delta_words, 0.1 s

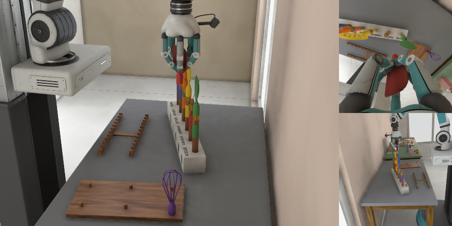R 31 354 1124, 0 100 0, -63 0 -78, 7, tips 0 -11 142, 10 -5 143, 6 10 144, -6 10 144, -10 -6 143. Base. Camera 669, 0 41 91, 100 0 0

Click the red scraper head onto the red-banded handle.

R right 14 up 4 away 16 cw 10 open 3t500495502i504503502m502500501r498499500l496503502 B500500500
